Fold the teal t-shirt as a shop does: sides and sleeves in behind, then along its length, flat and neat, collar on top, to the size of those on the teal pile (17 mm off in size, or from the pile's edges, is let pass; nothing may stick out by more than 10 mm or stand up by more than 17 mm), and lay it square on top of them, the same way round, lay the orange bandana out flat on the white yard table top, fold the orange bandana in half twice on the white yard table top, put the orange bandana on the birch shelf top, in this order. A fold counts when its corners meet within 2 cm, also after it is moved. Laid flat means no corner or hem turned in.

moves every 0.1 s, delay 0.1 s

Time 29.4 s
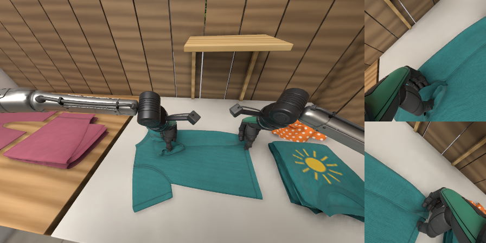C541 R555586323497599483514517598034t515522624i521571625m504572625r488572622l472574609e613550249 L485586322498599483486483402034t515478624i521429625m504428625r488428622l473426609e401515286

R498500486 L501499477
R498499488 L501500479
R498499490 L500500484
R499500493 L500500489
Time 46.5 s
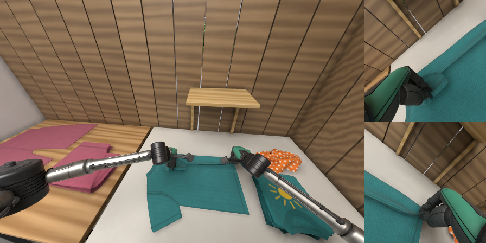C532 R563620354503597526514474596000t515542624i522553626m505551625r488547622l472549609e603580245 L486618345500600500486500401000t515457625i522447626m502453625r487453622l472451610e404560287

R500500495508500499500 L500501497
R499501492512500499500 L499503495
R499501491514500498500 L499503494
R499502491515500498500e500508479 L499504493
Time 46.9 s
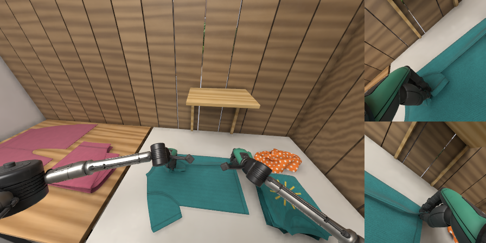C532 R563621352505593537513463592000t515542624i522553626m505551625r488547622l472549609e604581241 L486619344500600500486500401000t515457625i522447626m502453625r487453622l472451610e403560287

R499501492515500498500e498508480 L500504494
R499501493513500498500e497509482 L500503495
R498501494511500498500e496509486 L500503495
R499501496
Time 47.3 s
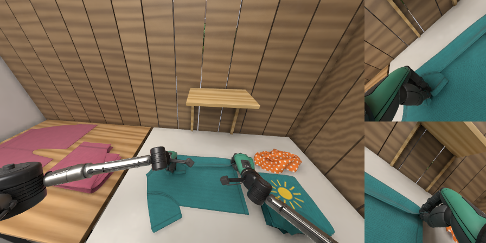C532 R562621350507584554512446583000t515542625i522553626m505550625r488547622l472549609e603585233 L486621342500600500486500401000t515457625i522447626m502453625r487453622l472451610e403561286

hold
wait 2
R500499500t505534481i498480490m500492495r500502500l500502500 Lt505466481i497522490m503508495r500498500l500498500
Rt502515492i499494496m499503498r499510501l499507501 Lt502486492i499503498m502497498r499491501l499493501
Rt501491499i500511499m499515500r500515500l499519501 Lt500512499i499488499m501482500r499483500l499481501
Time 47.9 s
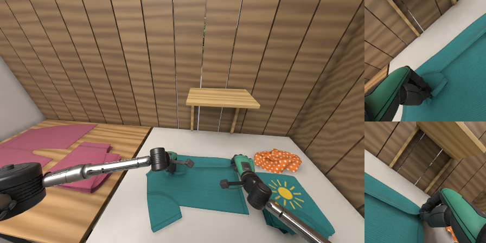C532 R562621349508582557511443581000t515542624i521553626m505550625r488548622l472550609e603586231 L486621341500600500486500401000t515457625i522447627m503452626r487453622l472450609e403561285

Rt500481500i500516500m499513500r500516500l500520500 Lt499521500i499483499m500478500r500481500l499480500
Rt501478501i500516500m500516501l501514499 Lt499525501i499483498m500480500r501488499l501484499
Rt500486501i500509500m500509501r500509499 Lt500514501i500490499m500490500r501490499
Rt500496501i500502500m500504501l501502499 Lt500504500i500497500m500498500
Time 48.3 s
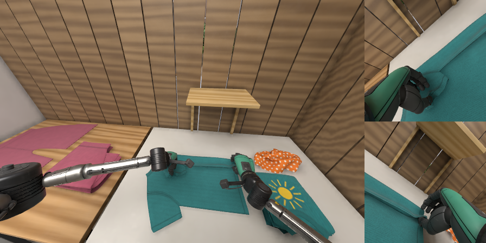C532 R562621349508582557511443581024t515528624i521567626m504565625r487565622l472570610e603586231 L486621341500600500486500401028t515474624i521431625m504431625r487434622l471430610e403561286

Rt500501500 Lr500496500
R500499499m500499500r500501500
R500498499 Li500501500
R500498499
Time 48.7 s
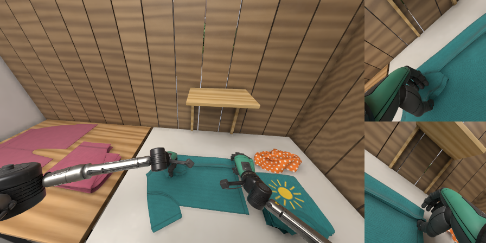C532 R562621349508582557511443581030t515524624i521570626m504570626r487570621l473572609e603586231 L486621341500600500486500401035t515478624i521428625m504429625r488428621l472427610e403561286

hold
R500499499
hold
hold
hold
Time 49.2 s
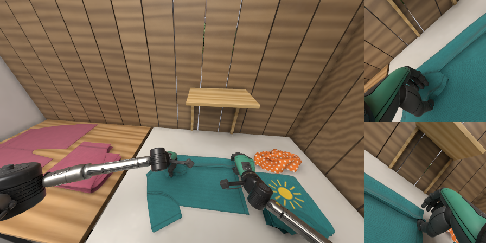C532 R562620349508582557511443581030t515524624i521569626m504569625r487570621l473572609e603586231 L486621341500600500486500401034t515478624i521429625m504429625r488428622l472427610e403561286

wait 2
R500494500498500501500 L500495500
R500488499494500501500 L500489499
R500481498490500501500 L499481498e497490502
R500478496486500502500 L499477497
R499475495485500502500 L499474496
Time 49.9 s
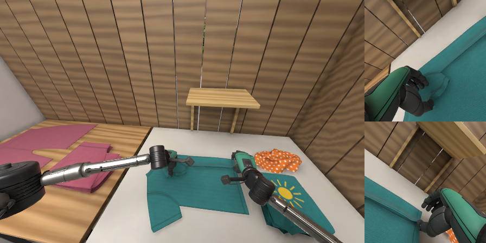C532 R562617348507586551512449585030t515524624i521569626m504569625r487570621l473572609e605583233 L486617341500600500486500401034t515478624i521429625m504429625r488428622l472427610e402560286

R499475493484500502500 L498476494
R499475492484500502500 L496475493
R499476491485500502500 L495477492
R498481492487500502500 L496481492
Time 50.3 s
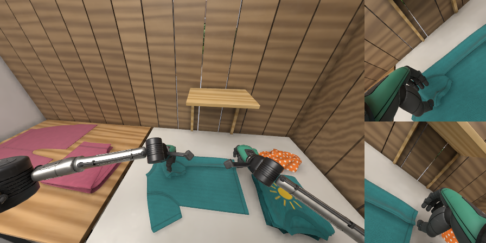C532 R562607345504595531514469594030t515524624i521569626m504569625r487570621l473572609e609576239 L485608339500600501486500401034t515478624i521429625m504429625r488428622l472427610e400556286

R499487494490500502500 L497486494
R499493497 L498492497
L499497499
hold
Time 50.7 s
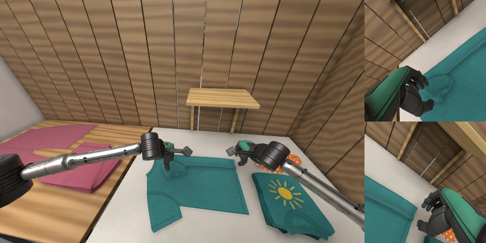C532 R561602342502598518514482597030t515524624i521569626m504569625r487570621l473572609e609574243 L483602337500600500486500401034t515478624i521429625m504429625r488428622l472427610e398554285

hold
R499499495499498500500i500498500m500499500r500498500l500498500 L500500495500499500500t500496500i500505500m500504500r500505500l501504500
R498500489499497500500t500506499i500495499m500498499 L500500490500498500500
R498501482498496500500t500501500i500498500m500498500 L499501483500496500500t500496500l500503500
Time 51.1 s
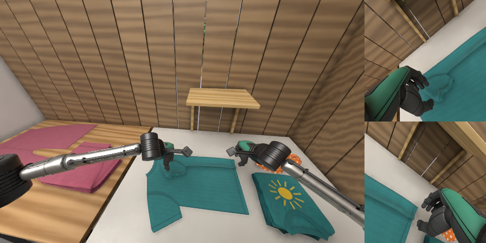C532 R561601340502599517513483598029t515524624i521568626m504569625r487569621l473571609e610573242 L483602335500600500487500401030t515476624i521431625m504431625r488430622l472429610e398554285

R497502477498495500500t500504499i500497499r500499500 L499503477500494500500t500497500r500501500
R496503472497493500500t501509498i500494499m500497499e514488483 L499505472500493500500t500491498i500504499m500502499e499503498
R496505469497492500500t500500501i500499500m500499500 L499507469500492500500t499500500i500501500m500501500e499504498
R496508469496491500500t500504500i500498500m500498500 L499509468500491500500i500499500e502507498
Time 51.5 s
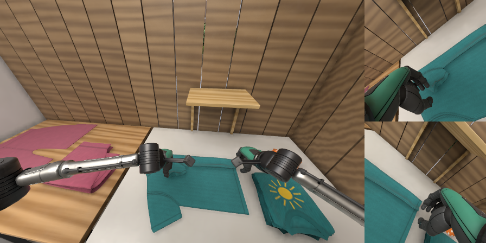C532 R560603331501599514505486599017t516532623i521563625m504566625r487568621l473570609e614571237 L483603326500600501495501400020t515470623i521435625m504433625r488433621l472431610e397555284

R496510470496491500500t499495502i500504501m500501501 L499511468499491500500t500504501e504510499
R496511472496491500500m500501500 L499512469499491500500
R496512473496491500500 L499513471500492501500
R496512475496491500500t500498500 L499513472500492501500
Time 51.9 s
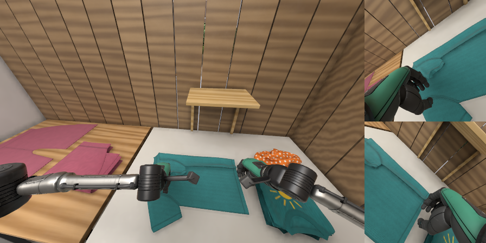C532 R558607319500600509492491599023t515528625i521566625m504567625r487567621l473570609e619565229 L482608313500600500508500400025t515473624i521433625m504433625r488433621l472431610e398559283

R496514476496491500500 L499514472500491500500
R496516478497492500500 L499517472500491500500
R496519480497492500500 L499519474500492500500
R497521483497492500500 L498519478499493500500
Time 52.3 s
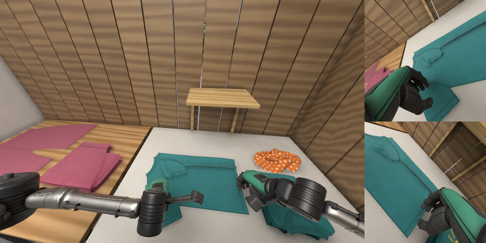C532 R556613309499600505480495598025t515527625i521566626m504567625r487567621l473570609e622560223 L482614302500600501520501402025t515473624i521433625m504434625r488433621l472430610e401565282

R498520487497493499500 L499517482499493500500e507511497
R498517490498495499500 L499514487500495501500
R499512494498497500500 L500510490500497501500
R499507496 L499506495500498500500
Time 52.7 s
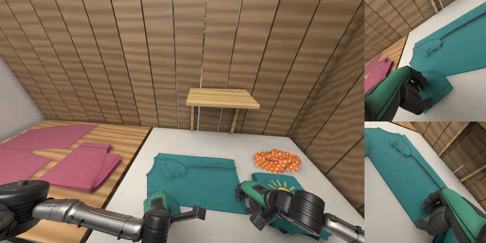C532 R555621304500600501472499596025t515527625i521566626m504567625r487567621l473570609e622560221 L482621295500600500528500404025t515473624i521433625m504434625r488433621l472431610e404570280

hold
hold
hold
hold
R501502501 L500502500
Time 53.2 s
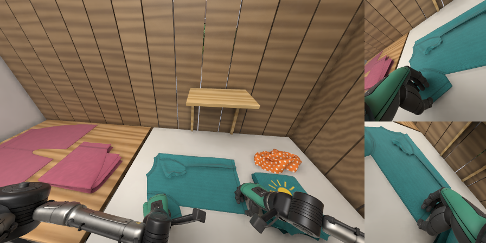C532 R555622303500600500471500596025t515527625i521566626m504567625r487567621l473570609e622560220 L482622295500600500529500404025t515473624i521433625m504434625r488433621l472431610e404571280

R501504501 L500505501
R501507501 L500507501
R501508501 L500508501
R501508501 L500507501
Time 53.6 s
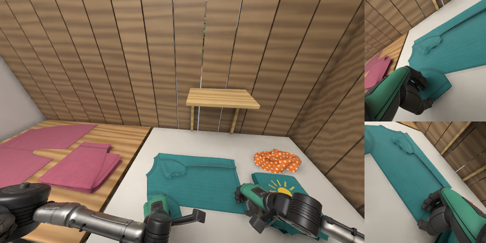C532 R556624304500600500471500596025t515527625i521566626m504567625r487567621l473570609e622560221 L481624295500600500529500404025t515473624i521433625m504434625r488433621l472430610e404572280

R501506501 L500506501
hold
L500501500
Ri500501500 Lm500499500
hold
